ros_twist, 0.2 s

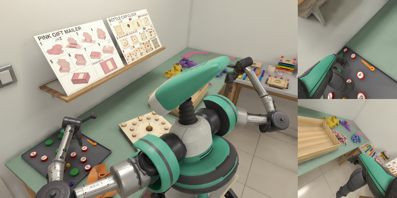R 223 -587 207, 1 2 -100, 65 -76 -1, 96, tips 15 -12 123, 21 106 124, 4 106 125, -13 107 122, -28 104 102. L 539 287 91, -1 -7 -100, -100 8 1, 54, tips 15 -14 124, 24 -83 125, 6 -83 125, -10 -40 66, -22 -39 60. Base. Camera -239 528 824, 61 -57 -55, -68 -73 1

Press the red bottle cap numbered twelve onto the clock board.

right_twist: {linear: {x: 0.000, y: 0.000, z: 0.000}, angular: {x: 0.00, y: 0.00, z: 0.00}}
right_gripper: {position: 0.096}
right_thumb: {thumb_x: 0.000, thumb_y: 0.000, thumb_z: 0.000}
right_index: {index_x: 0.000, index_y: 0.000, index_z: 0.000}
right_middle: {middle_x: 0.000, middle_y: 0.000, middle_z: 0.000}
right_ring: {ring_x: 0.000, ring_y: 0.000, ring_z: 0.000}
right_little: {little_x: 0.000, little_y: 0.000, little_z: 0.000}
left_twist: {linear: {x: 0.019, y: 0.217, z: -0.058}, angular: {x: 0.09, y: 0.02, z: 1.37}}
left_gripper: {position: 0.041}
left_thumb: {thumb_x: 0.000, thumb_y: 0.008, thumb_z: 0.000}
left_index: {index_x: 0.000, index_y: 0.019, index_z: -0.001}
left_middle: {middle_x: 0.000, middle_y: 0.019, middle_z: 0.000}
left_ring: {ring_x: 0.000, ring_y: 0.000, ring_z: 0.000}
left_little: {little_x: 0.000, little_y: 0.000, little_z: 0.000}
cmd_vel: {linear: {x: 0.000, y: 0.000}, angular: {z: 0.00}}
